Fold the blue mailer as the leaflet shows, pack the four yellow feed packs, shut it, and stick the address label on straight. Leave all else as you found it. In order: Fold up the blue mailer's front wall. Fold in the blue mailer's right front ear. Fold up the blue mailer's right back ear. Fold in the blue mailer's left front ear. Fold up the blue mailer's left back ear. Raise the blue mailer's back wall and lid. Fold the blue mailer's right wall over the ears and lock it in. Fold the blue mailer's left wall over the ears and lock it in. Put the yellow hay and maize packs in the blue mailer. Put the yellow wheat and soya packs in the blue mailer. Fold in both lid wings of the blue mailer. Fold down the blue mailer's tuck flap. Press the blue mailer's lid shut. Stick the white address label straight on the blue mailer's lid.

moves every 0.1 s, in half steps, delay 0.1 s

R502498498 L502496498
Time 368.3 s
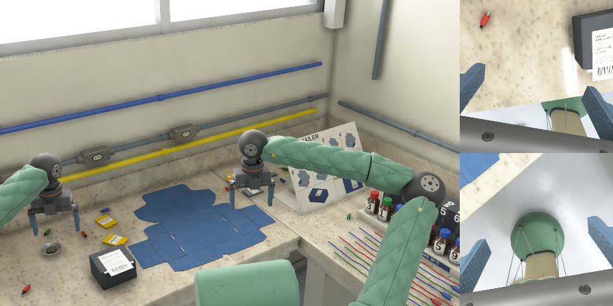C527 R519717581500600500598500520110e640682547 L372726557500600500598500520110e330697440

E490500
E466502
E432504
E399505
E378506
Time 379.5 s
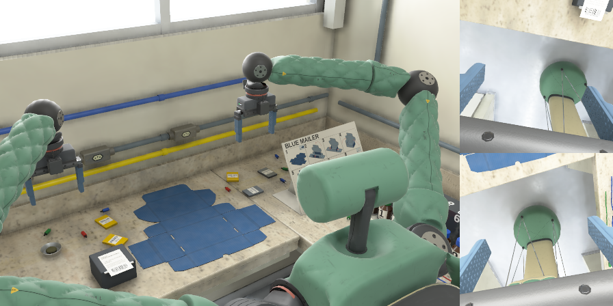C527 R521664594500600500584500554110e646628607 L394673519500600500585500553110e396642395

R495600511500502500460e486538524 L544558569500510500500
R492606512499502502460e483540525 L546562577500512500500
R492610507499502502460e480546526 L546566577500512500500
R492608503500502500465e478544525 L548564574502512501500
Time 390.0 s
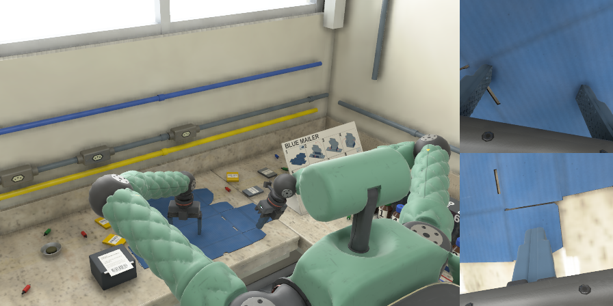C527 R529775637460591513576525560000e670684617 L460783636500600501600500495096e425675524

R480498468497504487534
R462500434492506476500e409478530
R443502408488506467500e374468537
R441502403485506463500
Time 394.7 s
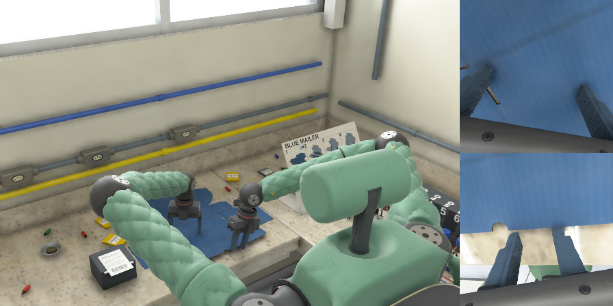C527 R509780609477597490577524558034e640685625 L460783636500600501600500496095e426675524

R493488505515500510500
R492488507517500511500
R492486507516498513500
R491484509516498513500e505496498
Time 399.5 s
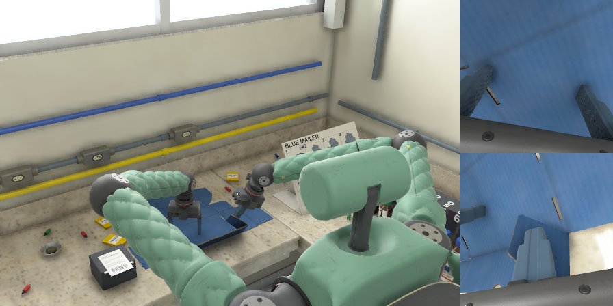C527 R509768643458590506588539528000e652682623 L460783636500600501600500496095e426675524

R500504580481562479500
R491508594484564478500e416496516
R484510597486564479500e402498516
R484508597485564481500e397500513
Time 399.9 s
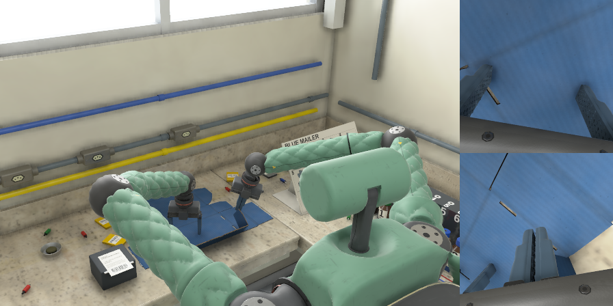C527 R509769661475596509595526480023e638679625 L460783636500600501600500496095e426674524

R485508596485564481500
R486506594486564479500
R486510589486560479500
R487518574487552482500
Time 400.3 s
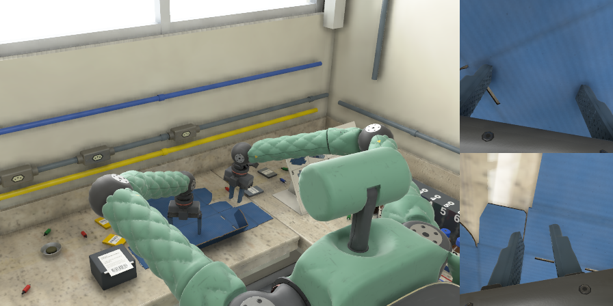C527 R506771679491599506581511442030e623680627 L460783636500600501600500496095e426674524

R488538546492534489500
R489552517497516496500
R496538500
hold
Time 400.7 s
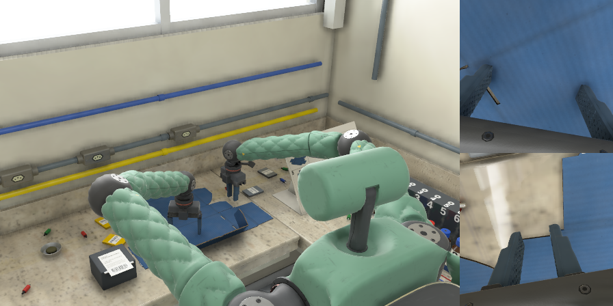C527 R504780690500600499563500422030e608687627 L460783636500600501600500496095e426674524

R501498498
R499498497501500498500
hold
hold
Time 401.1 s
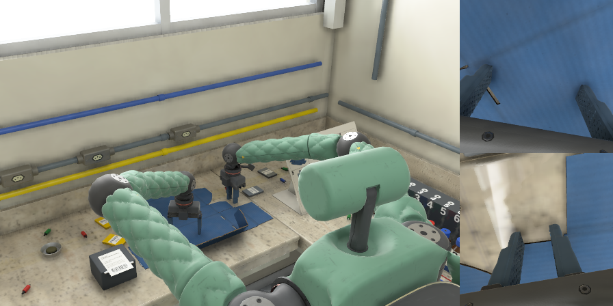C527 R504780690500600500563500423030e608687627 L460783636500600501600500496095e426674524

R500510500
R500520500
R497516496
R492502494
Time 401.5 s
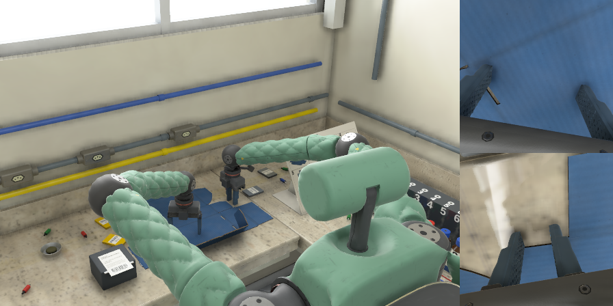C527 R504783690500600500563500422030e607688627 L460783636500600501600500496095e426674524

R491498491
R489498490
hold
R491496491
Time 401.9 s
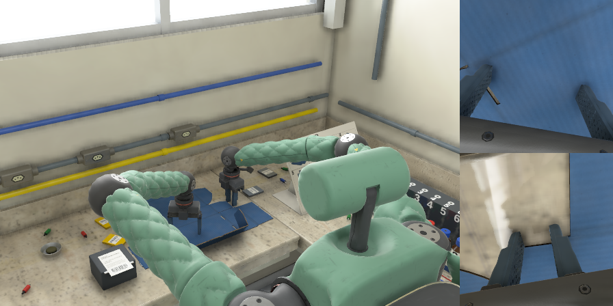C527 R503783690500600500563500422030e607688627 L460783636500600501600500496095e426674524

R493494492
R491490491501498503500
R491490491505498507500e494502499
R491490491510498512500
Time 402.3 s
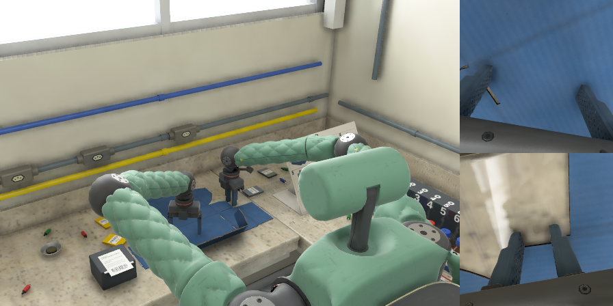C527 R503783690500600501563501422030e608687627 L460783636500600500600500496095e426674524

R491492491513498513500
R491492491513498513500
R491492491513498513500
R489492490515498514500
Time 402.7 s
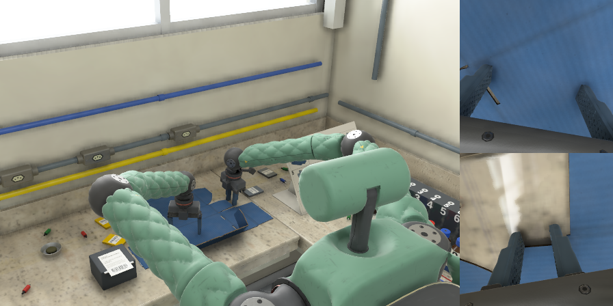C527 R503782690492599511562514423030e614684627 L460783636500600501600500496095e425675524

R489494490515498514500
R489494490513498513500
R490496488506502510500
R492496489502508505500
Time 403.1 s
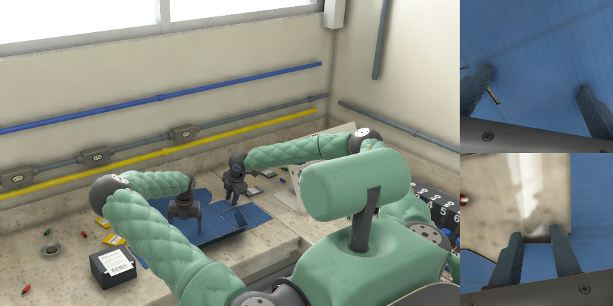C527 R502781690484596522560527425030e619683627 L460783636500600501600500496095e425675524

R490496488499512502500
R488496487499512502500
hold
hold
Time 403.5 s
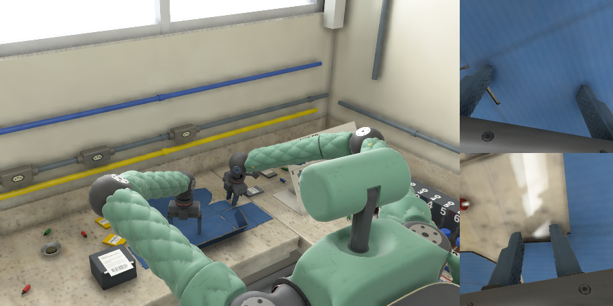C527 R503781690486596524554528421030e619682627 L460783636500600501600500496095e425675524

hold
R488494489494500508500
R488492489489500512500
R489490490487500516500
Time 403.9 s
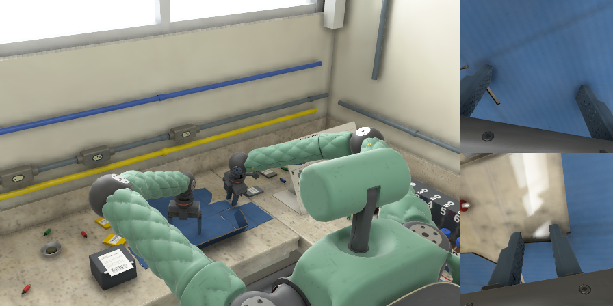C527 R503781690485596524553528420030e619682627 L460783636500600500600500496095e425675524

R489490490489500517500
R488490489488500519500
R486488488488500519500
R484484487486500520500
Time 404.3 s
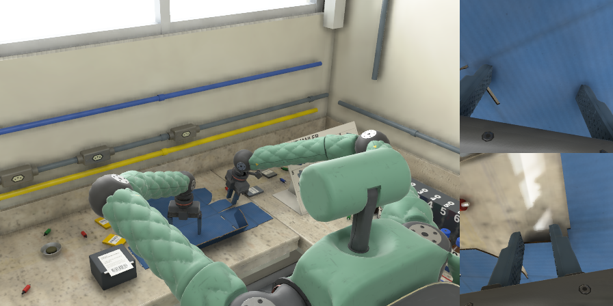C527 R502779689475595517550528418030e624686627 L460783636500600501600500496095e425675524

R482482487486500520500
R475478483485500521500e502530501
R471472478487498521495e500522500
R466470469497488514500
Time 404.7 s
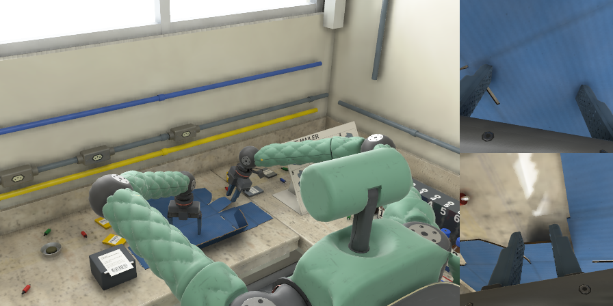C527 R501776689464593509547526416030e629689627 L460783636500600500600500496095e425675524

R470474467509474505486
R471474465522458500500
R477480466530448497493
R479486467536442496500
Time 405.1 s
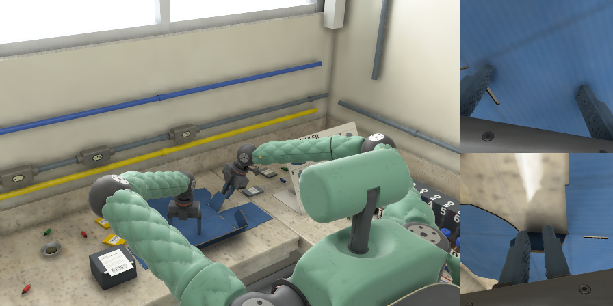C527 R495770683458591506560533427016e629688627 L460783636500600501600500496095e425675524

R474490467536440496500
R472496470536440496500e477504502
R472502475535440497492
R471504477537440498500
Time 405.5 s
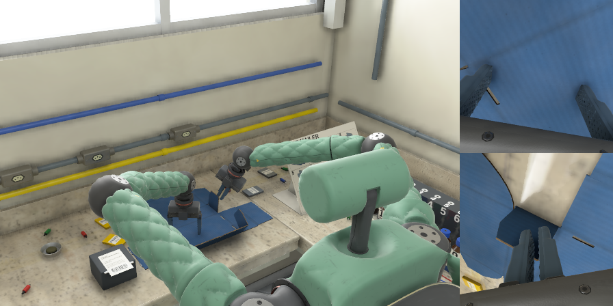C527 R490769676457589512585545474000e629687627 L460783636500600501600500496095e426675524

R473508478536440500500
R474512480535440502500
R478516482532442503500e486526502
R480518483527450505500e486528502
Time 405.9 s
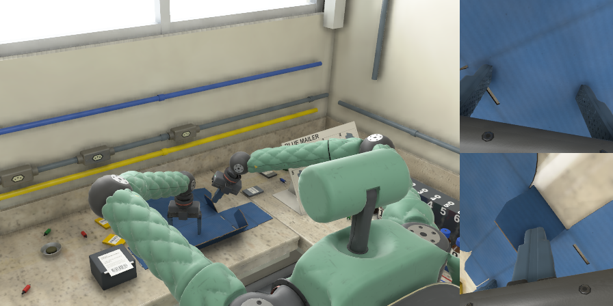C527 R484771672450586514586546523000e628690627 L460783636500600500600500496095e426675524

R478520482520462505500e487536500
R478534482506478510500e484554501
R478540482495494513500
R486530488
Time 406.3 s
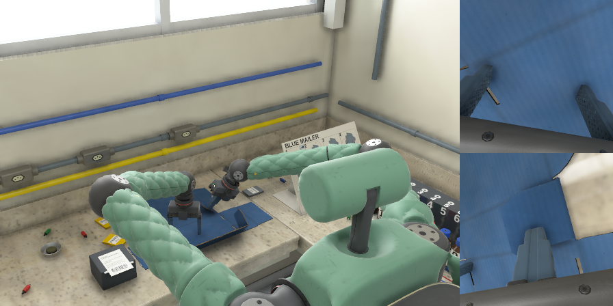C527 R480777669443581510575547547000e628697627 L460783636500600500600500496095e426675524

R496508494499500502500
R508478502506500492500
R521458504513500482500
R536450496517500475500
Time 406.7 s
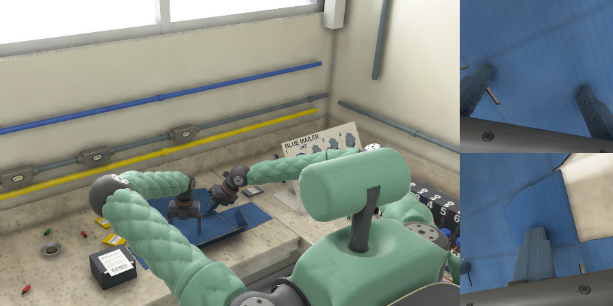C527 R480777669444582512576545547000e628694627 L460783636500600500600500496095e426675524

R549460482518500473500
R550474467517500475500
R545484460515500479500e504462497
R526494471509500487500e494480499
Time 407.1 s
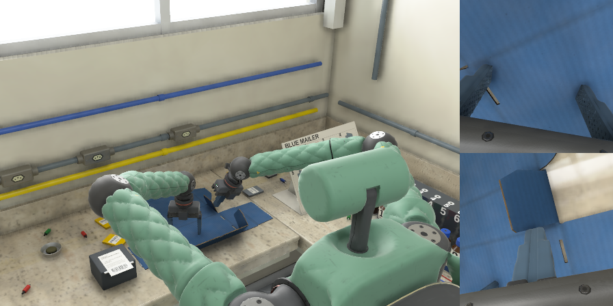C527 R490770665458588523582525552000e631683626 L460783636500600501600500496095e426675524

Re488498501
R499500497
hold
hold
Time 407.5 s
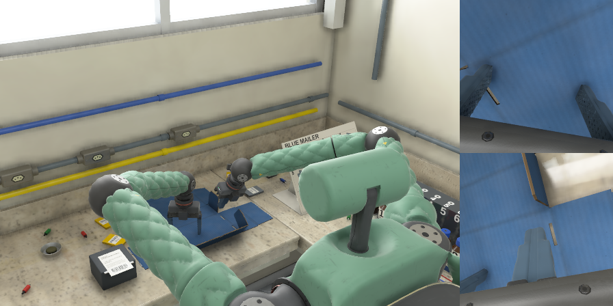C527 R492770663462589525583521552000e631682626 L460783636500600500600500496095e426675524

hold
hold
R497496496
hold
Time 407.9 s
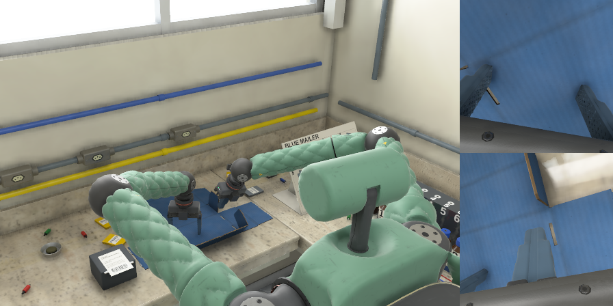C527 R492770663462589525583521552000e631682626 L460783636500600500600500496095e426675524

hold
hold
L496496485500504500460
R498498495497500496540 L488466474503500499460e486486484
R494500472489496481540 L476450450509488496460e461468453
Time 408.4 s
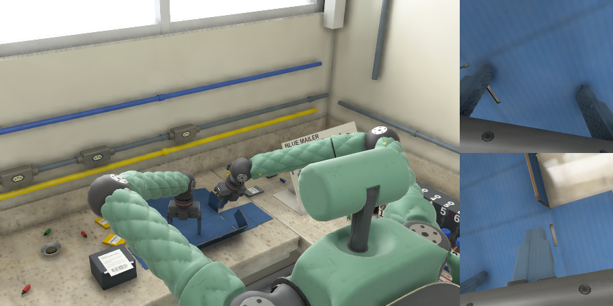C527 R492770663462589524583521552000e631681626 L459782634500600500600500496092e425674524

R488496444481492466540 L469448424516476495460
R484498425476488454540 L463470401522466493460
R484506425473488452540 L461482395527462491460e431476402
R488532444477490461534 L459490394527458491460e435478398
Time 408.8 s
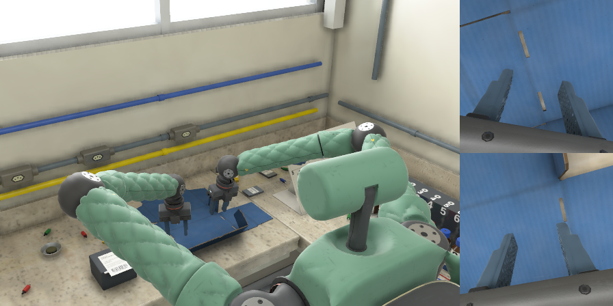C527 R489771650488599507583506556067e615677626 L452774616503599516598494518030e409662501

R495554466484494474500 L462492398525458490470e442484397
R503562486493496487500 L465494400525458490500e446492394
R504550496 L470494400525458490500e448504391
R504536500 L496496397525460490500e441550390
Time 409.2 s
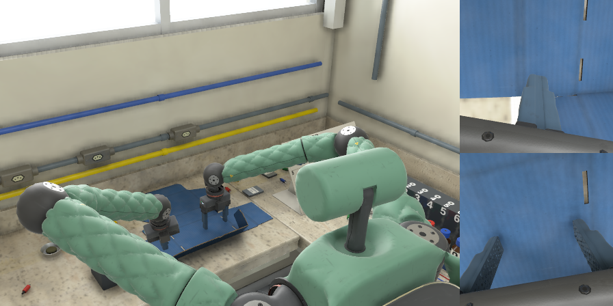C527 R488782646500600500581500559080e607682626 L444773596502594535588482544000e397656476

R502528496 L526504399525460490500e438600392
R500526496 L551514425522464491500e456604435
L565522464517470493500
L574522513512480495500
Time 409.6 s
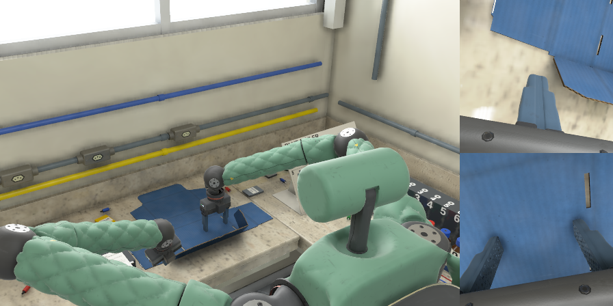C527 R488783646500600501581500559080e606683626 L451774580497587548575470559000e388670460

L565520544506488496500
L540512536503494499500e516520557
Le509506527
hold
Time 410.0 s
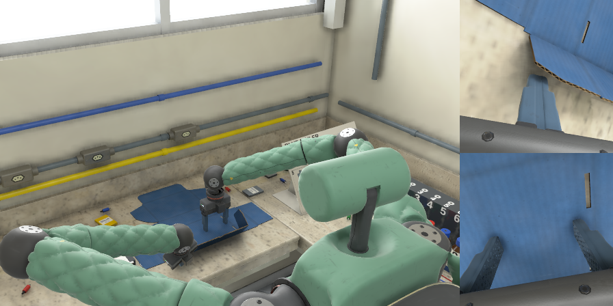C527 R488783646500600500581500559080e605683626 L461778586494585552569466564000e390678470

R498526495500500500500 L499496497
L496496504
L479484528501504498500
L465470552504506496500e503484504
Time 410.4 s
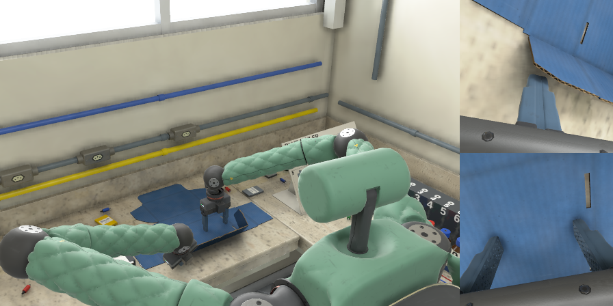C527 R488783646500600500581500559080e605684626 L460777588495585552570465563000e390677470

L472456573506506492500e510480521
L493452580506506492500e518482540
L514460574506506492500e518490545
L528478556505506494500e518502545
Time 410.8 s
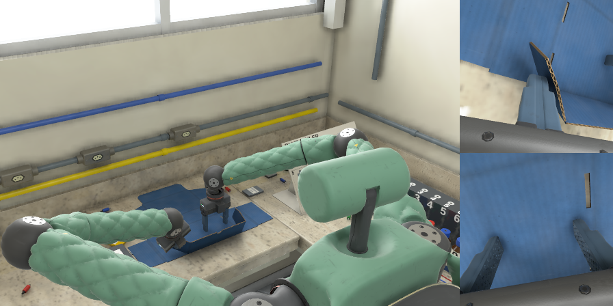C527 R488783646500600500581500559080e606683626 L456769601501583555570460559000e392674473

L543494544505504494500e517512547
L555502537506504492500e518524549
L559510525506504492500e516528544
L556518513505504494500
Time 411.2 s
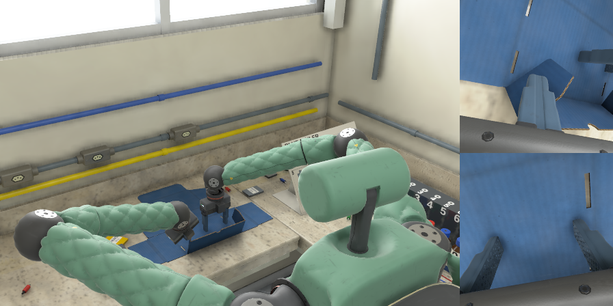C527 R488783646500600500581500559080e605683626 L466769610508581558570454555000e395675481

L555526497505504494500
L551530488505504494500
L535520489
L512504495499500497500
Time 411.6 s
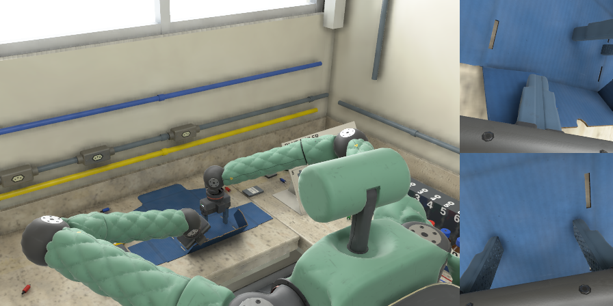C527 R488783646500600500581500559080e605684626 L476774610512579560569450552000e396682486

L483480498488484492500e505482507
L459462497479468485500e504460500
L440458490470456480500e503458495
L426468483465450480530e500470491
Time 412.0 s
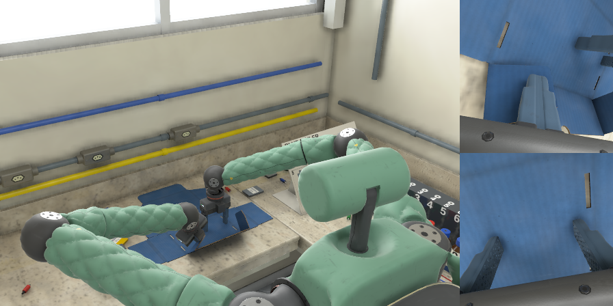C527 R488783646500600500581500559080e605683626 L471770610510584554557451566000e396679485

L420484491466448483500e501486498
L419498504469448486500e508494515
L419506524471448490500e518500536
L410508542472446493500e523508547
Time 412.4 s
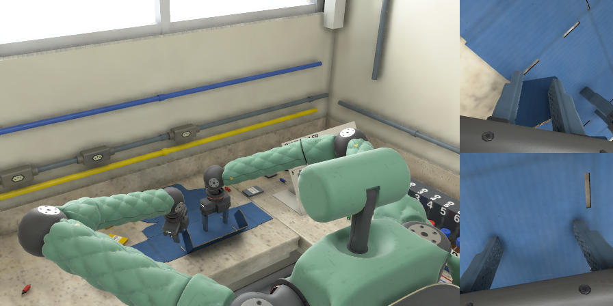C527 R488783646500600500581500559080e606683626 L452768610503594533517467593030e397673485

L409510548474446494500e528516556
L408510550476446495500e531520563
L408510550476446495500e536524567
L409512548476446495500e540530572
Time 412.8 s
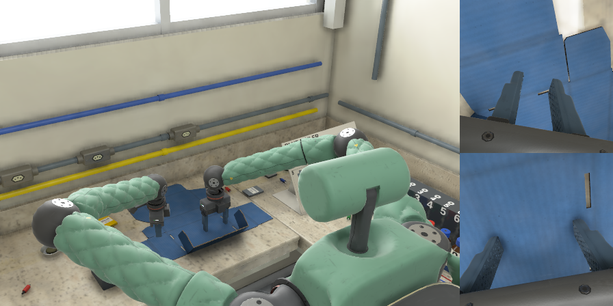C527 R488783646500600500581500559080e605683626 L436770619499598517483483597030e401674493

L417514545476450495500
L430520541480456495500
L460538527487472498500
L485550512496488500500
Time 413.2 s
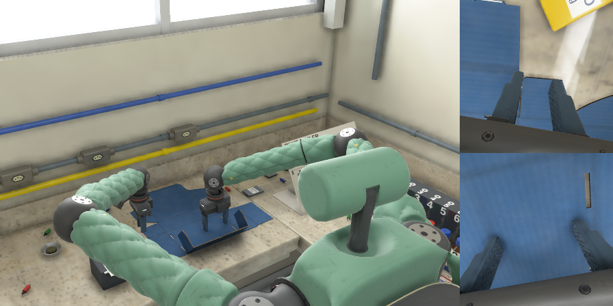C527 R488783646500600500581500559080e606683626 L419774629501600501450499587030e408680505

L499540502
hold
hold
hold
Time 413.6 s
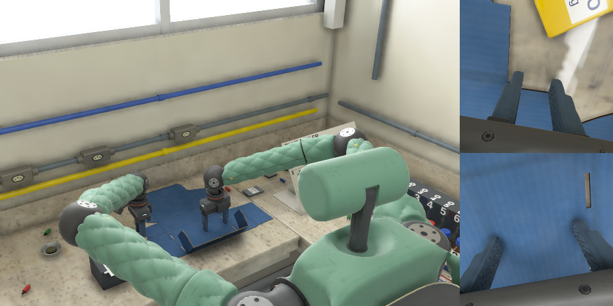C527 R488783646500600500581500559080e606683626 L419780630500600500448500585030e410685509

L499512502e516514522
L499522506e519524525
L504518506
L504506504
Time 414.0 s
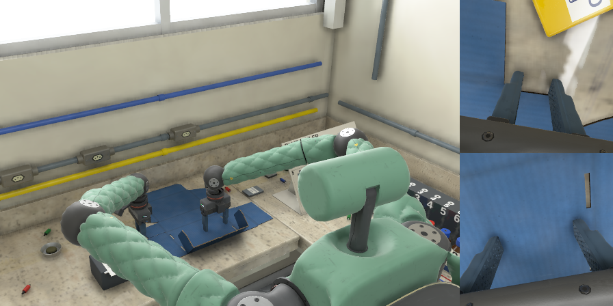C527 R488783646500600500581500559080e606683626 L419783631500600500448500585030e411686510

L507500504
L509498505
L509498505
hold
